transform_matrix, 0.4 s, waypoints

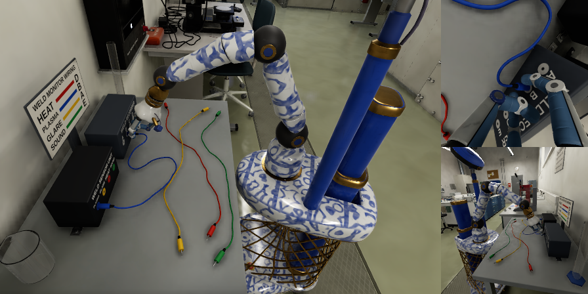R 606 149 61, 43 16 -89, 83 31 46, 34, tips 0 28 100, 20 10 146, -21 10 146. Base. Camera 131 776 650, 19 -74 -65, -95 -30 7
matrix: -0.343 0.833 0.434 0.606 0.939 0.306 0.155 0.149 -0.004 0.461 -0.887 0.061; gripper: 0.034; thumb: 0.000 0.028 0.100; index: 0.020 0.010 0.146; middle: -0.021 0.010 0.146
base: 0.000 0.000 0.000

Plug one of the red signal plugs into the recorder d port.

matrix: -0.327 0.839 0.436 0.604 0.945 0.291 0.148 0.147 -0.003 0.460 -0.888 0.065; gripper: 0.033; thumb: 0.000 0.028 0.103; index: 0.019 0.011 0.147; middle: -0.020 0.011 0.147
